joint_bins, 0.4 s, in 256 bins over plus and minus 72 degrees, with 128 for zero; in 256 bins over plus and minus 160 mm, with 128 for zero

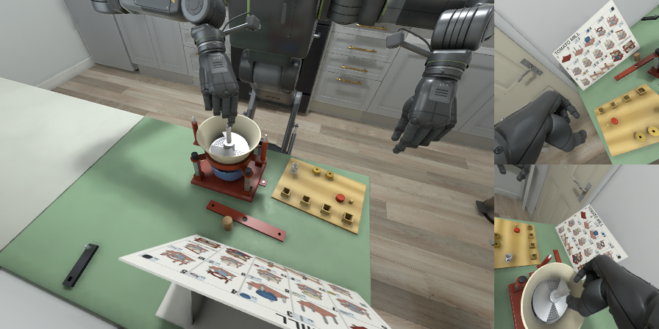R joints 98 28 -90 110 65 -65 51, 468 16 230, 4 1 -100, 79 61 3, 16, tips 15 25 124, 15 69 125, 7 44 74, -10 40 66, -21 39 60. L joints 91 90 -80 120 75 -64 33, 419 403 231, 0 0 -100, -100 1 0, 14, tips 15 -26 124, 15 -67 126, 6 -44 74, -10 -40 66, -22 -39 60. Torso joints 272. Base. Camera 866 191 562, -62 -19 -76, -32 95 3

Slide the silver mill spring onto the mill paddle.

129 146 130 141 129 123 133 43 128 128 128 128 128 128 128 128 128 128 128 128 128 128 128 120 121 123 140 108 130 153 53 128 130 128 128 125 128 128 128 128 128 128 128 128 128 128 128 128 128 128
